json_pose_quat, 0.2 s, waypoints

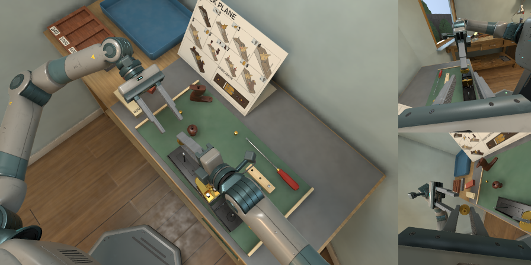R 545 -13 253, 25 87 -43, -12 -42 -90, 31. L 564 50 267, -25 -89 -39, -96 27 0, 54. Base. Camera 324 -221 1012, 33 23 -92, 57 -82 0
{"right": {"position": [0.545, -0.013, 0.253], "rotation": [0.528, -0.838, 0.116, -0.075], "gripper": 0.031}, "left": {"position": [0.564, 0.050, 0.267], "rotation": [0.441, 0.502, -0.665, 0.333], "gripper": 0.054}, "base": [0.000, 0.000, 0.000]}

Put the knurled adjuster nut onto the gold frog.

{"right": {"position": [0.545, -0.011, 0.253], "rotation": [0.531, -0.836, 0.117, -0.075], "gripper": 0.001}, "left": {"position": [0.564, 0.049, 0.267], "rotation": [0.441, 0.502, -0.665, 0.335]}}
